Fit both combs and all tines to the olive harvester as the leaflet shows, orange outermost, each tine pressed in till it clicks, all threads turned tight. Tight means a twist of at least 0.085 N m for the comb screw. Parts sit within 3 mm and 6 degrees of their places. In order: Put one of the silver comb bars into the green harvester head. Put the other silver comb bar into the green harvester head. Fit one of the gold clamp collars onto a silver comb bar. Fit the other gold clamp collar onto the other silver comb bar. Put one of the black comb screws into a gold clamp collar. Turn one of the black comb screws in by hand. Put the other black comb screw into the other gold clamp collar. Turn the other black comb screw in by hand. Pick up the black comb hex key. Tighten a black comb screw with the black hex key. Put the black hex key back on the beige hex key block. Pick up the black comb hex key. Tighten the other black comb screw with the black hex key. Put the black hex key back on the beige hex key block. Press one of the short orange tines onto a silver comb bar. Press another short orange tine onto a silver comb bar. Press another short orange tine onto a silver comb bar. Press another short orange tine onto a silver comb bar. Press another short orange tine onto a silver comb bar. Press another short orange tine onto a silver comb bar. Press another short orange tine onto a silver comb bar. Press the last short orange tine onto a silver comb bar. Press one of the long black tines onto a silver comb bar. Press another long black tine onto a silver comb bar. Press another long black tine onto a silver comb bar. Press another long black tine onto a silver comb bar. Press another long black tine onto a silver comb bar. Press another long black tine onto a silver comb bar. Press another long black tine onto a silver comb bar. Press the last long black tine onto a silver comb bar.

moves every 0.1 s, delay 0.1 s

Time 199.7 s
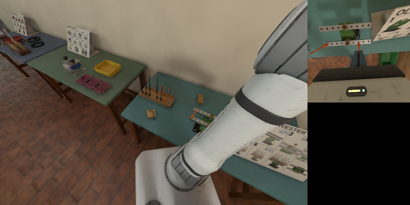C552 R602634326500600500588500452003e548515282

R499514500
R500514499
R500513500
R500511500
R500511500
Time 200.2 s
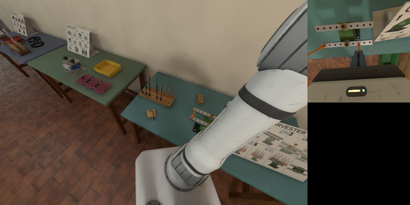C552 R602641326500600500588500452003e552516285

R500510500
R500508500
R499507500
hold
hold
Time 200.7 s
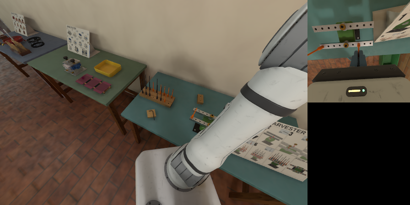C552 R602643326500600501588500452003e553517286

R499502500
R499497500
hold
R499496500
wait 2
R499496500500500500514
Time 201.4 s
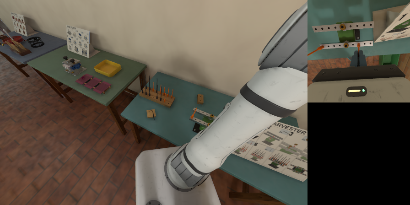C552 R602643326500600500588500452003e552516286

R499497500
hold
hold
hold
hold
hold
